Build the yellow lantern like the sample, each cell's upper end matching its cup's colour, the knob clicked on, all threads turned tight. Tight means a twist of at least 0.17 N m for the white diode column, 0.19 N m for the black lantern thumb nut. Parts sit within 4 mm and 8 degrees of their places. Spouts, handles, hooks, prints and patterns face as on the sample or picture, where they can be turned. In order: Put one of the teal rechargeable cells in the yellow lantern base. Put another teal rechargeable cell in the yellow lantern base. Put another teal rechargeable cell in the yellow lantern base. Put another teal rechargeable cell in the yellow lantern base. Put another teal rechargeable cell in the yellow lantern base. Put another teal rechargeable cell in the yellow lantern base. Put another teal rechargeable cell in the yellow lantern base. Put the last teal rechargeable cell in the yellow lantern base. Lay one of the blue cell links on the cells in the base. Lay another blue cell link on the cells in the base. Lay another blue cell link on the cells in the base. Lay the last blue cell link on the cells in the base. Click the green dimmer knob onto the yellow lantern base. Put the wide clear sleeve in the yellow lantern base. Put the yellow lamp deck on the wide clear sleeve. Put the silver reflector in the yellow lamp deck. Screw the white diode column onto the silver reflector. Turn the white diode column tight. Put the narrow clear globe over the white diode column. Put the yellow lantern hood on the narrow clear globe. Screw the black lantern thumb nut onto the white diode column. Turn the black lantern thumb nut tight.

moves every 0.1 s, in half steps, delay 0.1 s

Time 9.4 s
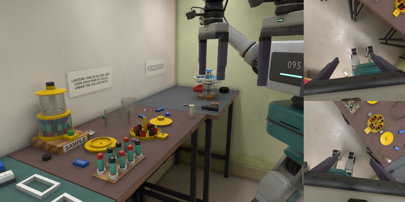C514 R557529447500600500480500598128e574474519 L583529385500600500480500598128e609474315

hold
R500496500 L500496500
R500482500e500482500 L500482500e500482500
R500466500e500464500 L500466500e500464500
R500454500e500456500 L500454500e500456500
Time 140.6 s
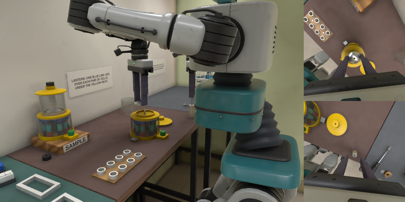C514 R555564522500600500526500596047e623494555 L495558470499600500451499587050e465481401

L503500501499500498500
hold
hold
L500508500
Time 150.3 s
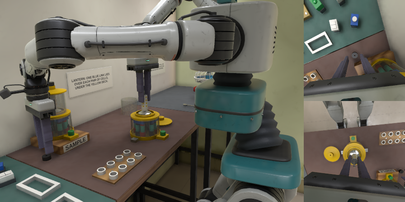C514 R497556469500600500423500436023e547444503 L416583422500600500430500571047e460499364

R497502502500608500500e504488470
R497502502500600500500e500496488
R498502501500562500500
R498502501500522500500
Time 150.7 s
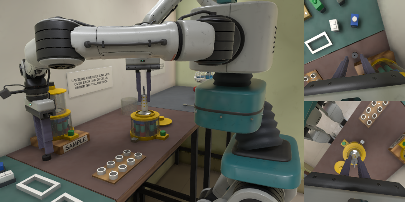C514 R497556469500600500400500505023e548441497 L416583422500600500430500571047e460499364

hold
hold
R498500501500492500511
R498500501500478500500
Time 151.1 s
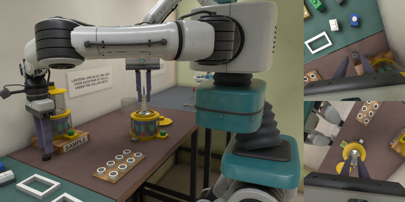C514 R497556469500600500400500508023e548440496 L416583422500600500430500571047e460499364

R498500501500446500500
R498500501500412500500
R498500501500398500500
R500500500500396500500
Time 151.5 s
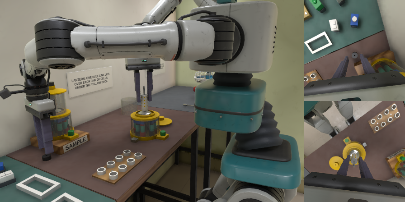C514 R497556469500600500408500460034e547443501 L416583422500600500430500571047e460499364

R500500500500394500500
R500500500500394500500
R500500500500396500500
R500500500500396500500
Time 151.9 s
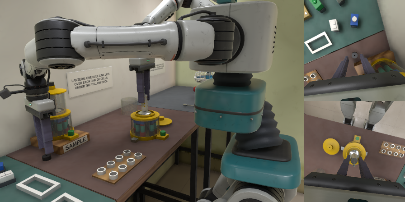C514 R497556469500600500465500406034e545449511 L416583422500600500430500571047e460499364

R500500500500396500500
R500500500500396500500
R502500499499396498500e495528524
R502500499499396498500
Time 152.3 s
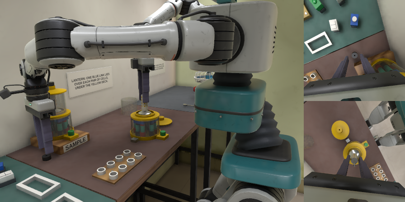C514 R497555469500600500543500410034e544456519 L416583422500600500430500571047e460499364

R500500500500396500500
R500502500500396500500
R500502500500396500500e495524515
R498500501500396500500
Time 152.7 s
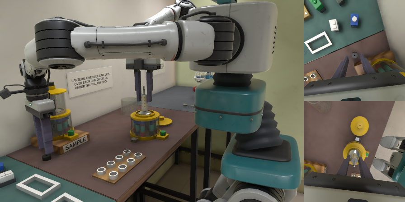C514 R497556469500600500595500468034e543463523 L416583422500600500430500571047e460499364

R500500500500394500500
R500500500499394498500e495524512
R500500500500396500500
R500500500500396500500
